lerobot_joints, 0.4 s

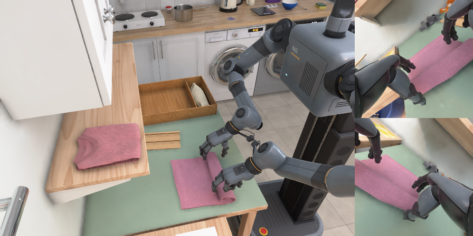R joints 34 34 -83 114 -8 -82 95, 443 18 872, 13 3 -99, 99 0 13, 70, tips 17 4 124, 28 91 125, 6 90 125, -13 40 67. L joints 52 76 -108 128 -13 -56 118, 437 181 872, 12 -4 -99, -99 0 -12, 83, tips 17 3 124, 28 -97 126, 6 -97 125, -13 -40 67. Torso joints 737. Base. Camera 686 715 1699, -10 -76 -64, -98 17 -5
{"right_j1.pos": 34.0, "right_j2.pos": 33.8, "right_j3.pos": -82.8, "right_j4.pos": 113.7, "right_j5.pos": -8.2, "right_j6.pos": -82.3, "right_j7.pos": 95.4, "right_grip.pos": 73, "right_thumb_x.pos": 17.2, "right_thumb_y.pos": 3.7, "right_thumb_z.pos": 124.3, "right_index_x.pos": 27.6, "right_index_y.pos": 90.9, "right_index_z.pos": 124.9, "right_middle_x.pos": 5.6, "right_middle_y.pos": 89.8, "right_middle_z.pos": 124.8, "right_ring_x.pos": -13.1, "right_ring_y.pos": 40.0, "right_ring_z.pos": 67.2, "left_j1.pos": 52.4, "left_j2.pos": 75.8, "left_j3.pos": -108.1, "left_j4.pos": 128.4, "left_j5.pos": -12.5, "left_j6.pos": -56.5, "left_j7.pos": 117.6, "left_grip.pos": 87, "left_thumb_x.pos": 16.7, "left_thumb_y.pos": 2.8, "left_thumb_z.pos": 124.4, "left_index_x.pos": 28.2, "left_index_y.pos": -97.3, "left_index_z.pos": 126.1, "left_middle_x.pos": 5.6, "left_middle_y.pos": -97.0, "left_middle_z.pos": 124.9, "left_ring_x.pos": -13.1, "left_ring_y.pos": -39.7, "left_ring_z.pos": 66.8, "t1.pos": 737.0, "forward.pos": 0.0, "left.pos": 0.0, "turn_left.pos": 0.0}

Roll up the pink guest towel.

{"right_j1.pos": 33.1, "right_j2.pos": 33.7, "right_j3.pos": -84.4, "right_j4.pos": 112.8, "right_j5.pos": -12.5, "right_j6.pos": -81.8, "right_j7.pos": 97.3, "right_grip.pos": 55, "right_thumb_x.pos": 17.2, "right_thumb_y.pos": 12.1, "right_thumb_z.pos": 123.8, "right_index_x.pos": 26.5, "right_index_y.pos": 81.8, "right_index_z.pos": 124.8, "right_middle_x.pos": 5.6, "right_middle_y.pos": 80.9, "right_middle_z.pos": 124.8, "right_ring_x.pos": -13.1, "right_ring_y.pos": 39.4, "right_ring_z.pos": 66.7, "left_j1.pos": 50.3, "left_j2.pos": 75.0, "left_j3.pos": -108.1, "left_j4.pos": 127.4, "left_j5.pos": -17.2, "left_j6.pos": -58.1, "left_j7.pos": 119.6, "left_grip.pos": 63, "left_thumb_x.pos": 17.0, "left_thumb_y.pos": -9.8, "left_thumb_z.pos": 123.9, "left_index_x.pos": 27.1, "left_index_y.pos": -87.6, "left_index_z.pos": 124.4, "left_middle_x.pos": 5.6, "left_middle_y.pos": -81.8, "left_middle_z.pos": 124.4, "left_ring_x.pos": -13.1, "left_ring_y.pos": -40.7, "left_ring_z.pos": 66.7, "t1.pos": 737.0, "forward.pos": 0.0, "left.pos": 0.0, "turn_left.pos": 0.0}
